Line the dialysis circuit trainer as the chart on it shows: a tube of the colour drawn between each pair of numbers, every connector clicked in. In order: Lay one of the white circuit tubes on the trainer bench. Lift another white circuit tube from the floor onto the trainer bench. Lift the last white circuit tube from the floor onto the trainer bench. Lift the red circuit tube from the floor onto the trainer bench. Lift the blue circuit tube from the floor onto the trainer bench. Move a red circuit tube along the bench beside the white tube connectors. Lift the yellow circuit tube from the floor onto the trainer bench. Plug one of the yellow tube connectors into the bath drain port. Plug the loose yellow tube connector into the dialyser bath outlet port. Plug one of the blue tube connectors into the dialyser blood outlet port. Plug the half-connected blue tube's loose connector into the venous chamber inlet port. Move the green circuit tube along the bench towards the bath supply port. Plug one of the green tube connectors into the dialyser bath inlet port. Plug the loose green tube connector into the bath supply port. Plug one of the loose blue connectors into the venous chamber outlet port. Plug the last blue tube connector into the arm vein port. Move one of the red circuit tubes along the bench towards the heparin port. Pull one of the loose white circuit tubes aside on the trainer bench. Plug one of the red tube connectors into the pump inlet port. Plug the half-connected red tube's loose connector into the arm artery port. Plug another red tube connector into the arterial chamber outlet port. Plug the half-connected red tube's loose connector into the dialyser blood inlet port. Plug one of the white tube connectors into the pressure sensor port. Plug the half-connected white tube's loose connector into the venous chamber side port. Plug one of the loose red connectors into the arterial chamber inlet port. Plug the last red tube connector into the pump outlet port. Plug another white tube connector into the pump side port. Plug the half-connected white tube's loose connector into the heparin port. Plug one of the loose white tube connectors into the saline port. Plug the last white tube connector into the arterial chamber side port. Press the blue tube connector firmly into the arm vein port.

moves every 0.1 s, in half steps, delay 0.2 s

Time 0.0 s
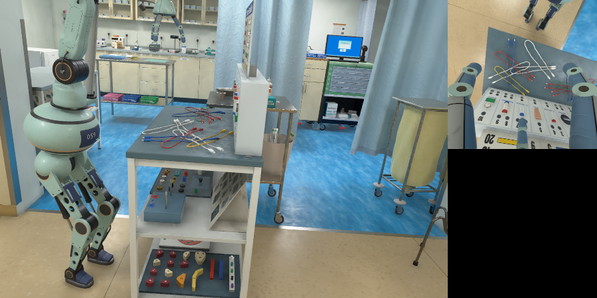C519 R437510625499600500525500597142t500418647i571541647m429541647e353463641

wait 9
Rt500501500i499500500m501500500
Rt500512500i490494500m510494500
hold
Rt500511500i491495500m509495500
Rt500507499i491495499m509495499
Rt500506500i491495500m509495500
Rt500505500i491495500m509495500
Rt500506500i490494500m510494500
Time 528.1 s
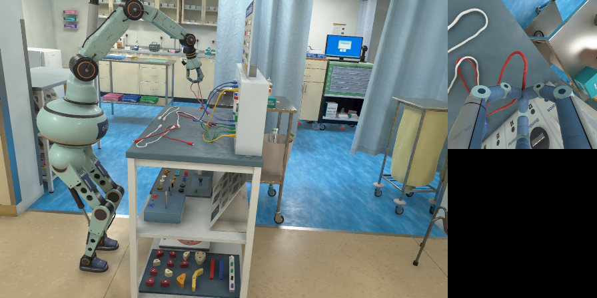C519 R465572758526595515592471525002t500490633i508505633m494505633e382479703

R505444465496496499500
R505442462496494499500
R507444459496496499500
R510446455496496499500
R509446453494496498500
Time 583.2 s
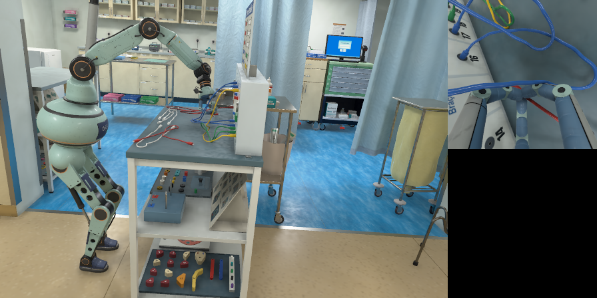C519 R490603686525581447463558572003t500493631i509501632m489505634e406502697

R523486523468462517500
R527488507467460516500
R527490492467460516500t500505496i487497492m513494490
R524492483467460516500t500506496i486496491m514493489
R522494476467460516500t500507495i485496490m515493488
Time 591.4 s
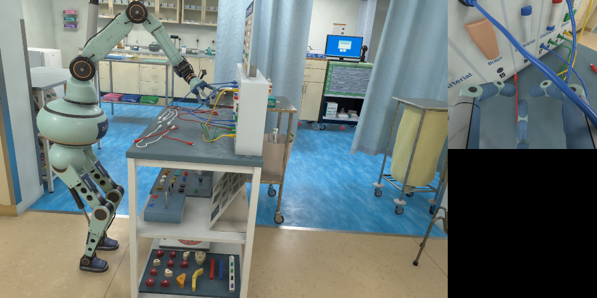C519 R483579678565557450425543451022t500480632i516510633m484510633e387479690

R408428523511484523500i499499500
R411430528511486523500
R412430533511484523500
R415432540511484523500
R418436547511486520500i500501500
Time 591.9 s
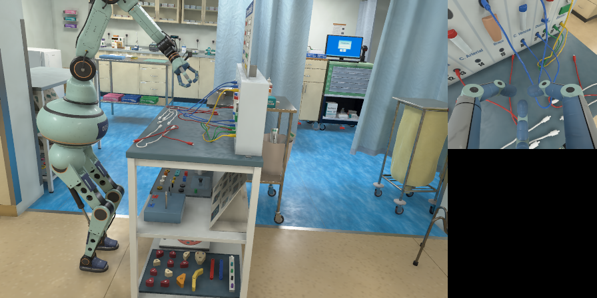C519 R459561685558573465425533443021t500481632i515509632m484510633e357463681

R423446556510486517500
R434458566508488516500
R451478568508492513500
R473500562506494509500
R489514546
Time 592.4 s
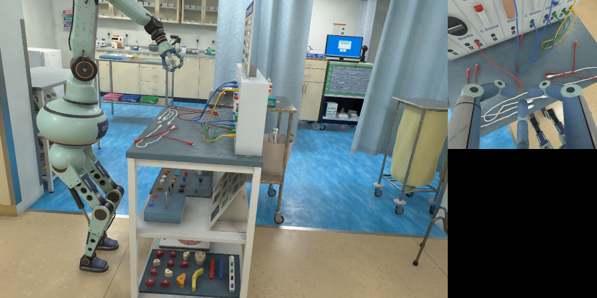C519 R439549700551583477427527437021t500481632i515509632m484510633e340459674

R498516533
R503510517
R501504506
hold
hold
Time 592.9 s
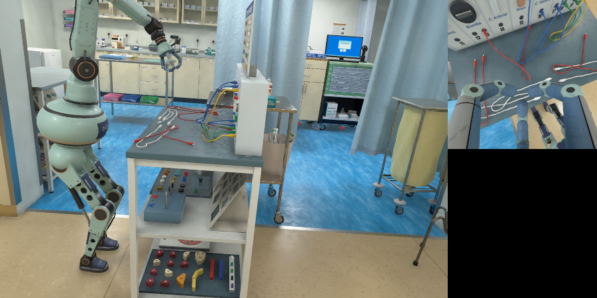C519 R438551708549584479428526436021t500481632i515509632m484510633e343459676

hold
hold
hold
hold
hold
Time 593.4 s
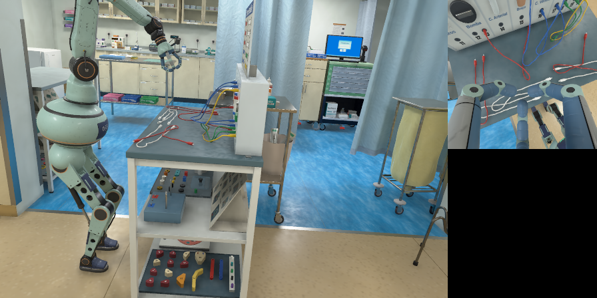C519 R438551708549584479428527436021t500481632i515509632m484510633e343459676

hold
hold
hold
hold
hold
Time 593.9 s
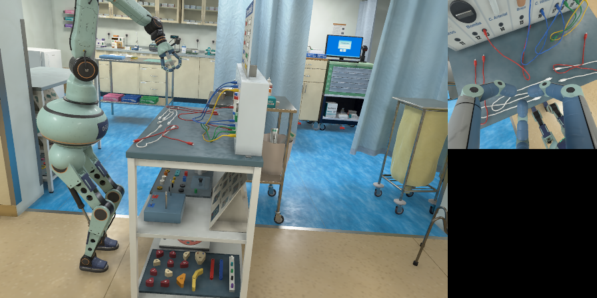C519 R438551708549584479428527436021t500481632i515509632m484510633e343459676

R505512493
R509524487502500501500
R509532484507510500500
R508538486514524498500
R508538489522536496500
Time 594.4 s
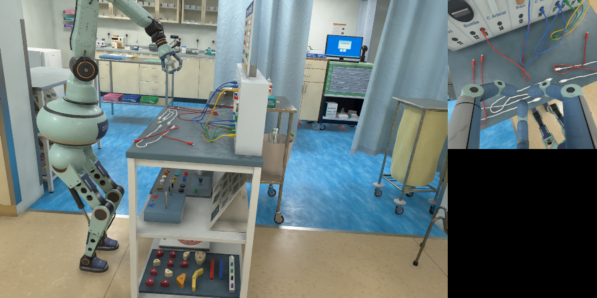C519 R439556705549585480426528439021t500481632i515509632m484510633e345460677

R508532489527544497500
R508530489530550496500
R507526490530552496500
R506526492530552496500
R506524492528552498500
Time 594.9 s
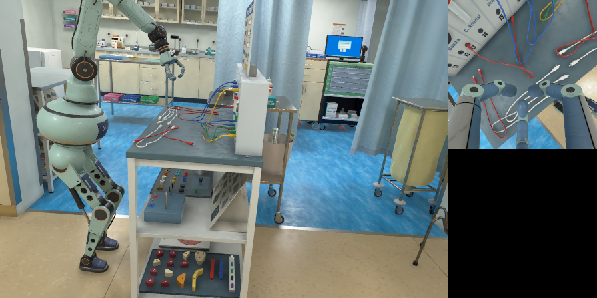C519 R441565702543588482410540483021t500481632i515510632m484510633e350461680

R506522492527552500500
R506522492526552499500
R503522492526554499500
R505520493526554499500
R505522493524554500500
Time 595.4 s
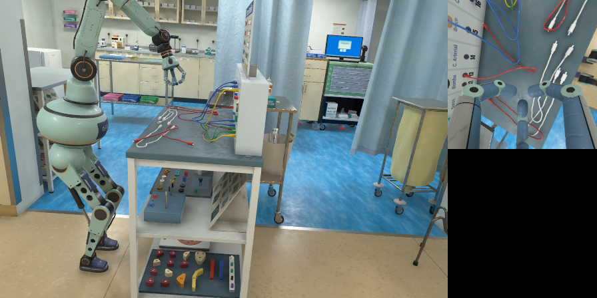C519 R442570701537592484414540532021t500481632i515510632m484510633e354462681

R505520493522552501500
R505520493522554501500
R505520493522556501500
R505520493520554499500
R505520493519554501500
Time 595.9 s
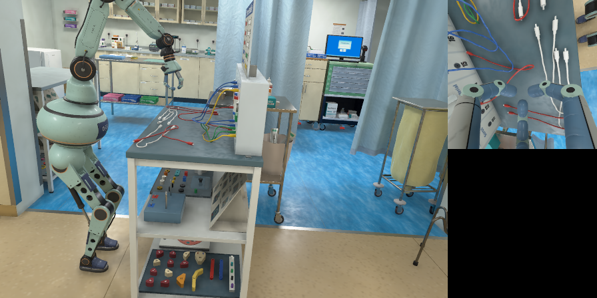C519 R443577699529595488448526581021t500481632i515510632m484510633e361464682

R505520493519556501500
R505520493518556503500
R505520493518556503500
R505520493516556502500
R505520493515556503500
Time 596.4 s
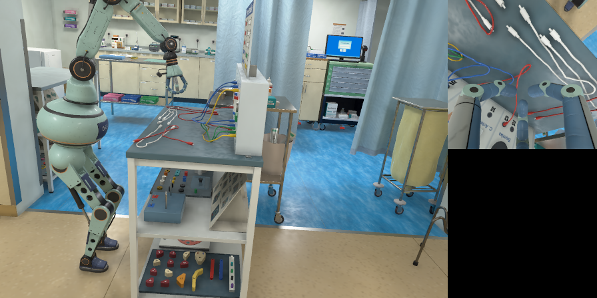C519 R444582697522597491496510599021t500481632i515510632m484510633e366466683

R505520493514556505500
R505522493514558505500
R503522495512558504500
R503522495512556504500
R505522493512556504500
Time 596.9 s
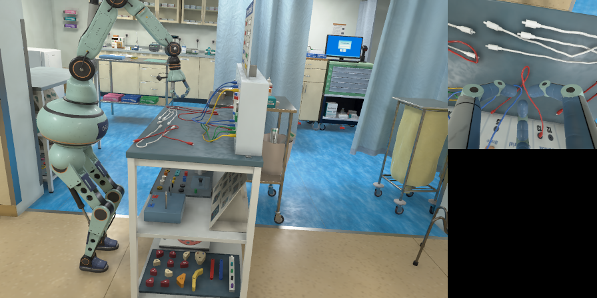C519 R445588696514599494549499587021t500481632i515510632m484510633e373469683

R505522493511558505500
R505524493508558506500
R505526493508558506500
R505528493508558506500
R505530493507556507500
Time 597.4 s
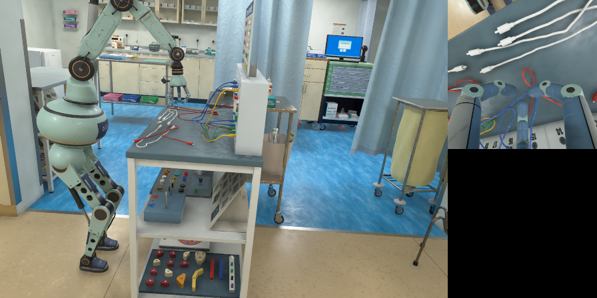C519 R446595694507600497587496549021t500481632i515510632m484510633e379473683

R505532493505554506500
R505530493504546505500
R503526495504536505500
R501528496502524504500
R502528497500512500500
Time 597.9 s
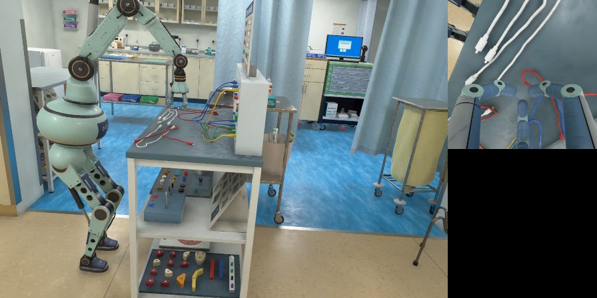C519 R447602693500600500600500506021t500481632i515510632m484510633e387478683

R501518498
R500506500
hold
hold
R500484500
R502470501500498500500
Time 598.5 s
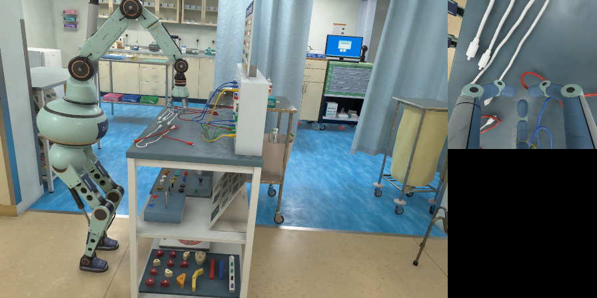C519 R447606692500600500600500500021t500481632i515510632m484510633e389480683

R502462504500486500500
R505464506500472500500
R509468509500458500500
R510476510500448500500
R512484511500442500500
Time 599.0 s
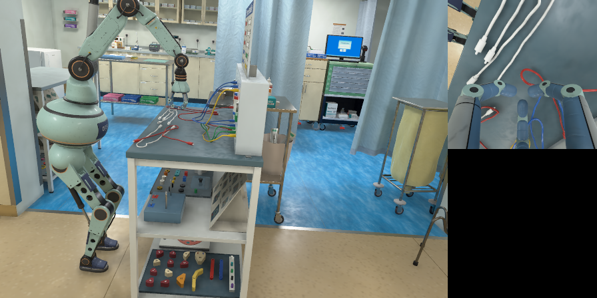C519 R448598693500600500599500514021t500481632i515510632m484510633e385476683

R514490512500442500500
R514498515499442502500
R514502515500442500500
R514508515500442500500
R514510512500442500500
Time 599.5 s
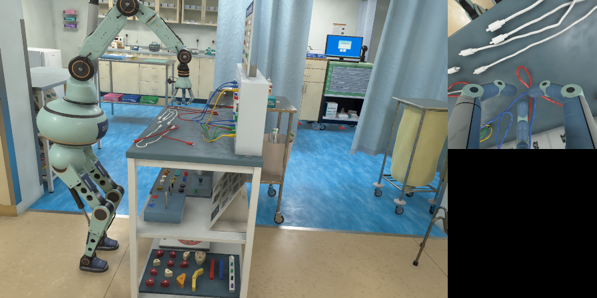C519 R452595697500600500577500564021t500481632i515510632m484510633e386478684

R512514511500440500500
R509516511500442500500
R509518511500444500500
R509520509500446500500
R508522506501452498500
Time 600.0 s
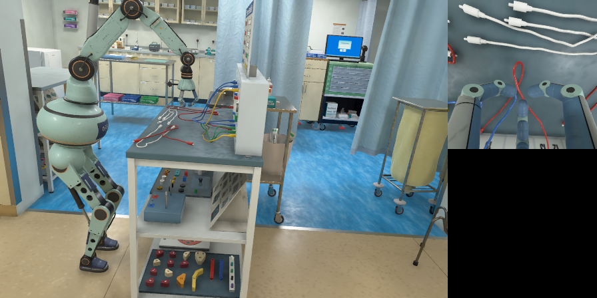C519 R455599700499600500533500594021t500481632i515510632m484510633e390481686

R505522503501464498500
R503524502500478500500
R500526503498490499500
R502518501
hold
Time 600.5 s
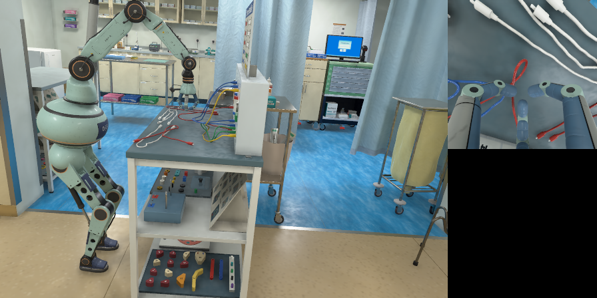C519 R456605701499600500500500600021t500481632i515510632m484510633e394484687

hold
hold
R494504498
R490512497
R488522496
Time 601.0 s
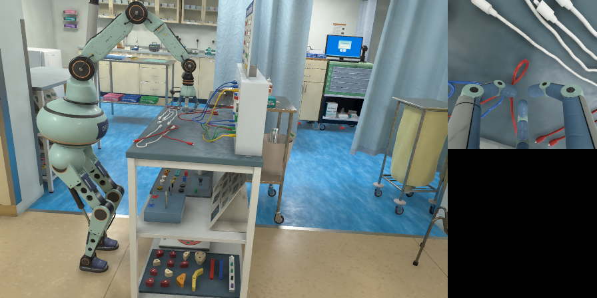C519 R456607701500600500500500600021t500481632i515510632m484510633e394485687

R488530496500502500500
R490534497
R494532498500502500500
R498528499
R498522499
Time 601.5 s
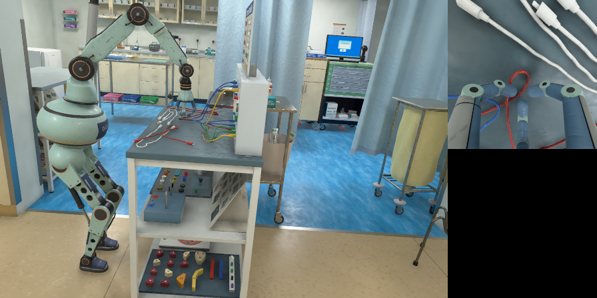C519 R453614700500600500501500600021t500481632i515510632m484510633e396487688

R500516500
R500512500
hold
R498510499i500500501m500500501
hold
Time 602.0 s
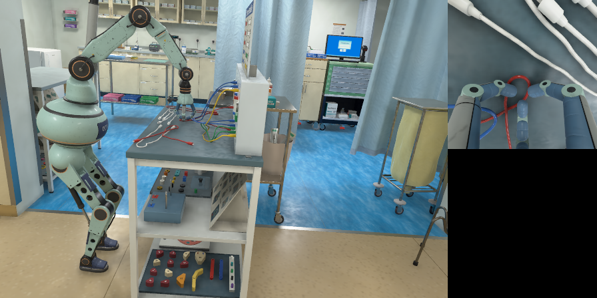C519 R453617700500600500501500600021t500481632i516509631m484509632e398489688

Ri500500502
hold
Rt500505500i497498501m499500501
Ri501501501
hold
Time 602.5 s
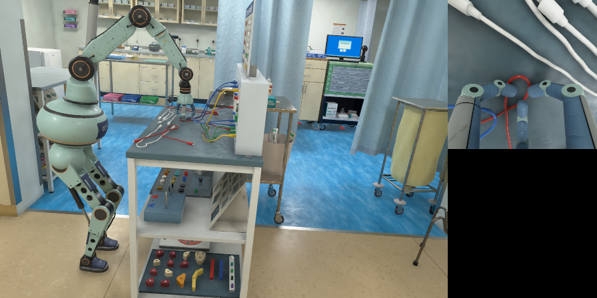C519 R453617700500600500501500600020t500482632i516509631m484509632e398489688

Rt500504500m499501501
Rt500504500
Ri502501502
Rt500504500
R500508500t500504500m498501502
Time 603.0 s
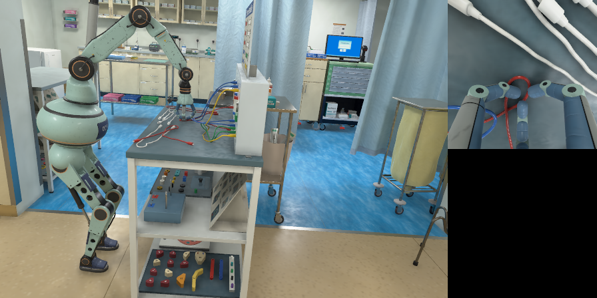C519 R453617700500600500501500600016t500489632i516509631m484510631e398489688

Rt500504500
Rt500504500
Rt500505500
hold
Rt500505500
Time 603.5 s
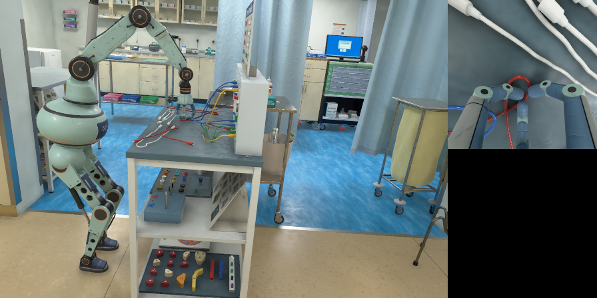C519 R453617700500600500501500600012t500495632i516509631m484510631e398489688

Rt500501499i499499501m501499501
Rt500503497i495497499m505497499
Rt500504496i492496497m508495497
hold
hold
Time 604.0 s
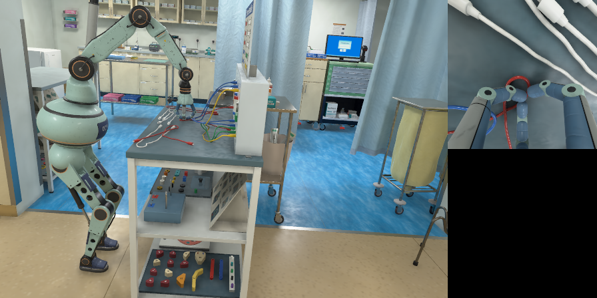C519 R453617701500600500501500600007t500500630i515507630m484508631e398489688

Ri494498498
Rt500502500m506497498
hold
Rt500502499
Rt500502499i494498498m507497498
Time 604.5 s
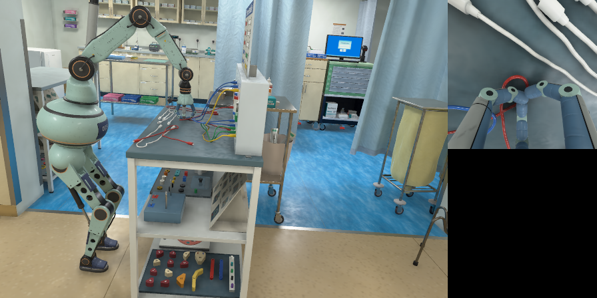C519 R453618701500600500501500600005t500502629i513505630m486507630e398489688

hold
R497504498m507497497
R497500498t500502499i493498497
R498494499
R500484500t500502499m506498497
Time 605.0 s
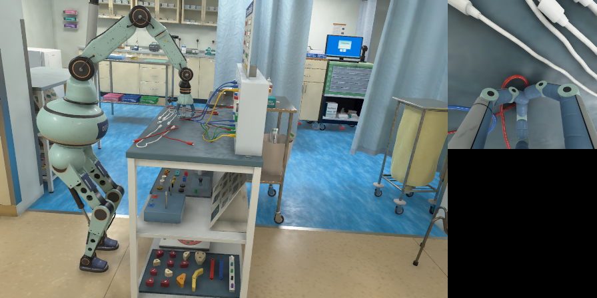C519 R453617700500600500501500600003t500504629i512505630m489506630e398489688

R500482500i494498497
hold
R500498500
hold
Rm506497497
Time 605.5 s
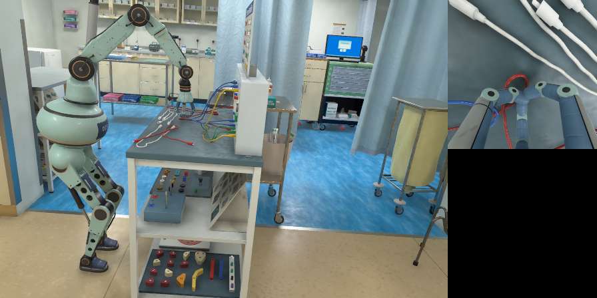C519 R453615700500600500501500600003t500504629i511505630m489506630e396487688

hold
R500496507500502500500
R498492516
R497492532500504500500
R496492547502510501500
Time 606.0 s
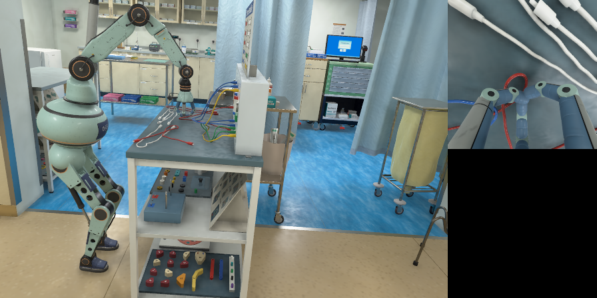C519 R453614702500600500502500600003t500504630i511505630m489505631e396487688

R498494540502512501500
hold
R498500503500502500500t500495501i498501500m502500500
Rt500494502i499501501m501501501
R500500500i500502500m500501500
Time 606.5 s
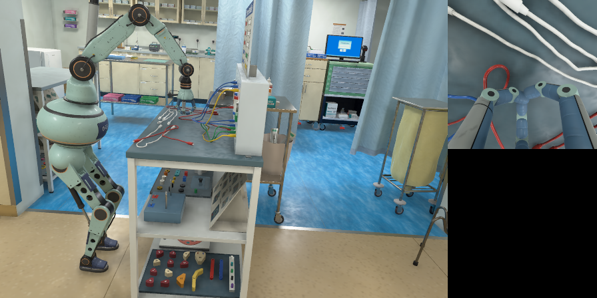C519 R452613709500600500508500600003t500503630i512505630m489505631e395487691

R500500500i499502500
hold
hold
R500494500500504500500
R498488499500508500500t500496501i500501500m500501500
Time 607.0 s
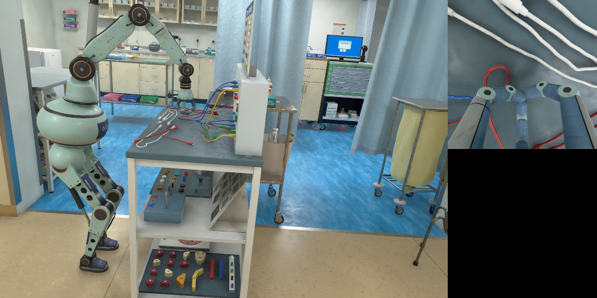C519 R452613709500600500508500600003t500498631i512506631m488506631e395487691

R498480496500514500500t500489502i502502501m498502501
R497476490500520500500t500484502i504502501m497503501
R497476480500526500500i504502501
R494480474500532500500t500493500
R492490473500532500500m499501500
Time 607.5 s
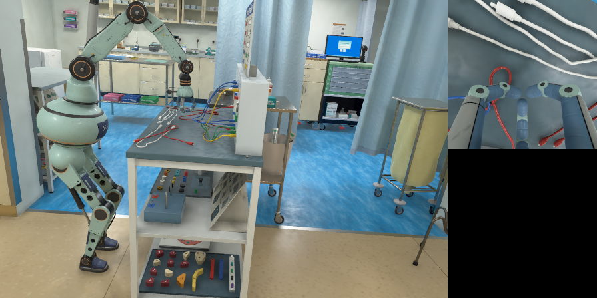C519 R452607707500600500524500597017t500484633i515508632m486509632e392483690

R494496471500528500500
R492500473500524500500
R495500477500518500500
R496502482500512500500
R498504486500508500500
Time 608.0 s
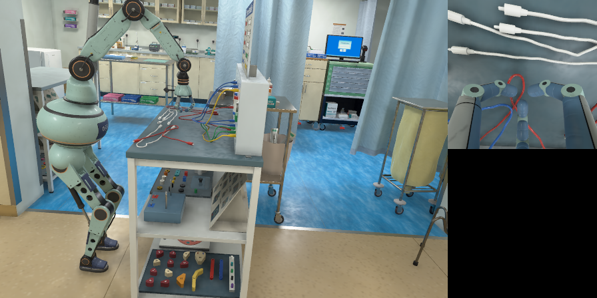C519 R450606700500600500547500588020t500482633i516509633m485509632e390481686

R497502493
hold
hold
hold
R496504499
R490510500
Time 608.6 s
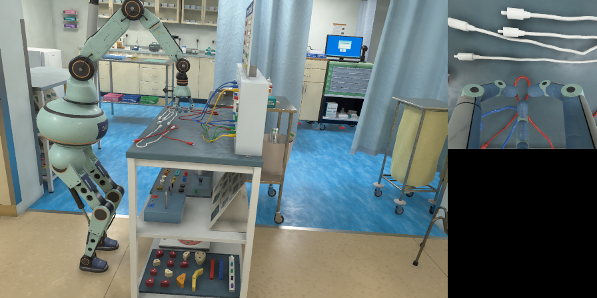C519 R449606698500600500550500587020t500482633i516509633m485509632e390481685

R484520501
R484530501497502500500
R489532502
R494530501500500500500
R496528499
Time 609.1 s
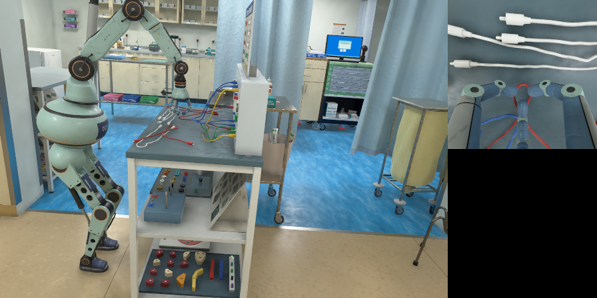C519 R446611698500600499550501586020t500482633i516509633m485509632e392482686

R498522499
R500516500
R500512500
R500506500
R500502500
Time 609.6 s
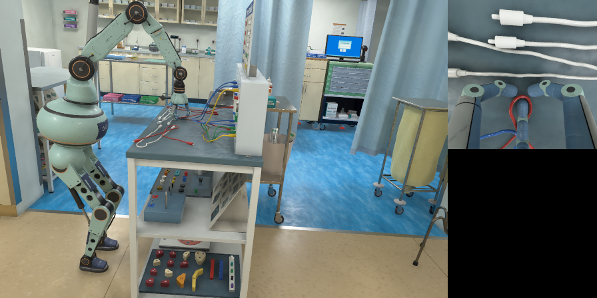C519 R446617698500600500550500586020t500482633i516509633m485509632e394485687

hold
hold
R500504500t500502500i498499500m501499500
R500508500t500505500i496498500m504497500
R500508500
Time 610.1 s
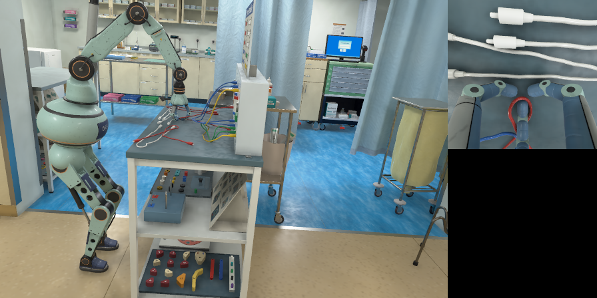C519 R446618698500600500550500586020t500482632i516509632m485509632e395485687

Rt500504501i496498501
Rt500503501i497498501m503498501
Rt500503501i497498501m503498501
R500508500t500503501i497498501m503498501
Rt500504501i496498501m504498501
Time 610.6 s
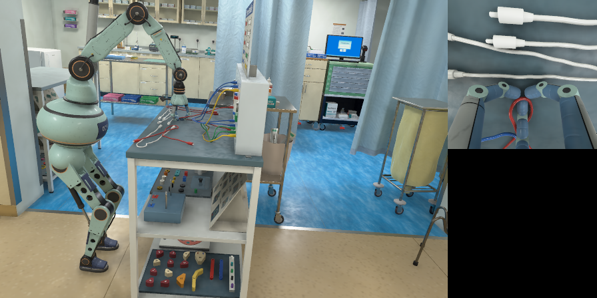C519 R446618698500600500550500586008t500489632i511506632m489506632e395485687

R500508500
R500508500t500499500i496498500m504497500
R500502500t500501499i498499499m502498499
R500492500t500504497i495497496m505497496
R500484500t500507496i492496494m508495494
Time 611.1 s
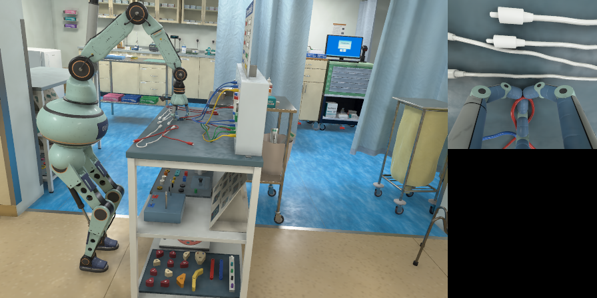C519 R446618698500600500550500586005t500490633i509505633m491505633e395485687

R500478500t500508496i491496493m509495493
R500486500
hold
R500500500t500505497
Ri491495493
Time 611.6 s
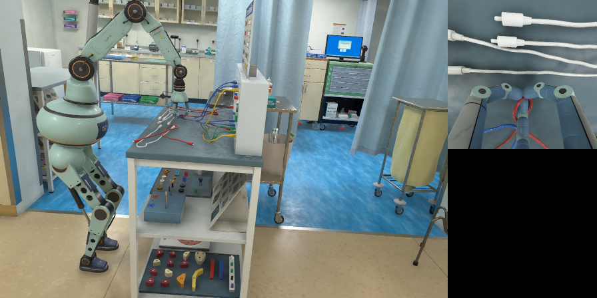C519 R446614698500600500550500586003t500492631i509505633m491506633e393483686

hold
R499498502
R500496507500504500500
R499490512500508500500
R499486522500510500500
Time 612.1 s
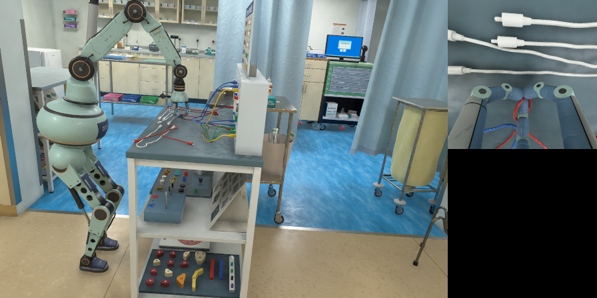C519 R446614698500600500551500586003t500493631i508504633m491506633e392483687

R500484532500514500500
R498486545500518500500
R498488555500522500500
R497492567500524500500
R499494570502526501500
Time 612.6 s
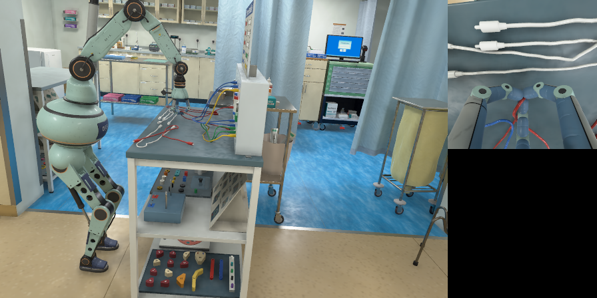C519 R445610707500600499562500579003t500493631i508504633m491506633e390482691

R500496573502526501500
R502496577500526500500
R503498576500526500500
R506500575503524500500
R508500575503524500500
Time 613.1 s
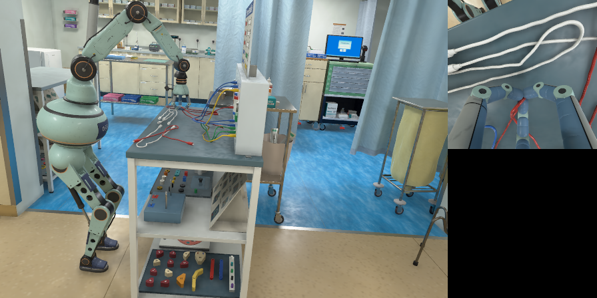C519 R445609724500600499577501564002t500493631i508504633m491506633e390484698

R510502576502524501500
R513502575500524500500
R516504575501522498500
R518504574501520498500
R519506570502520501500
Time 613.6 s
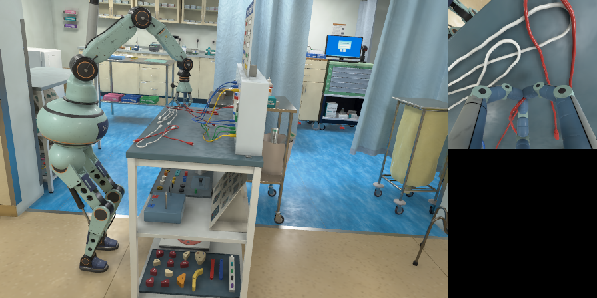C519 R448609747500600499591501542002t500493631i508504633m491506633e393492710

R520506566502520501500
R519508560501518498500
R518512547501514498500
R516514536501512498500
R514514522500510500500
